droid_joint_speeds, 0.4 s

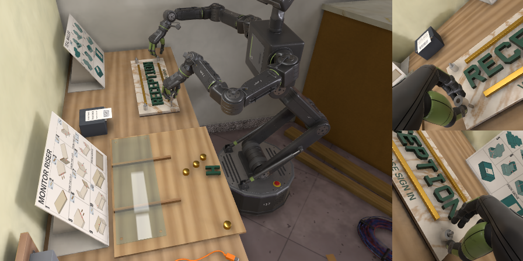R joints 78 71 -75 83 98 -57 -21, 541 -415 69, 2 0 -100, 88 48 2, 29, tips 15 25 124, 24 69 126, 6 69 125, -10 40 66, -21 39 60. L joints 80 27 -76 103 47 -88 71, 535 56 77, 2 -1 -100, -100 1 -2, 11, tips 15 -33 124, 23 -59 126, 6 -60 126, -10 -43 55, -22 -42 50. Torso joints 330. Base. Camera 713 1366 984, -17 -74 -65, -98 21 1

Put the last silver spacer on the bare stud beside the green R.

[0.00, 0.00, 0.00, 0.00, 0.00, 0.00, 0.00, 0.69, 0.000, 0.000, 0.000, 0.000, 0.000, 0.000, 0.000, 0.000, 0.000, 0.000, 0.000, 0.000, 0.000, 0.000, 0.000, -0.02, 0.00, -0.01, 0.00, -0.02, 0.02, 0.00, 1.00, -0.003, 0.002, 0.002, 0.000, 0.000, 0.000, 0.000, 0.003, -0.001, 0.000, 0.000, 0.000, 0.000, 0.000, 0.000, 0.000, 0.000, 0.000, 0.000]
